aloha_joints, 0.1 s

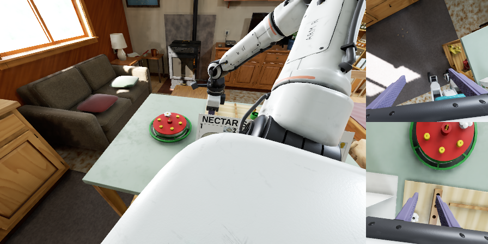R joints 10 129 -55 109 -54 45 -35, 236 -580 93, 1 0 -100, 27 -96 1, 52. L joints 145 23 -124 73 -42 100 -141, 464 177 409, 0 0 -100, 0 -100 0, 128. Torso joints 397. Base. Head -62 40. Camera 110 -75 526, 36 -68 -64, -88 -47 0
[2.529, 0.410, -2.163, 1.281, -0.731, 1.737, -2.468, 1.00, 0.174, 2.256, -0.962, 1.909, -0.949, 0.782, -0.608, 0.40, 0.397, 0.000, 0.000, 0.000, -1.082, 0.697]

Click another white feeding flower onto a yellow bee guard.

[2.530, 0.410, -2.163, 1.282, -0.732, 1.736, -2.467, 1.00, 0.285, 2.340, -1.149, 2.001, -0.942, 0.728, -0.701, 0.40, 0.397, 0.000, 0.000, 0.000, -1.081, 0.697]
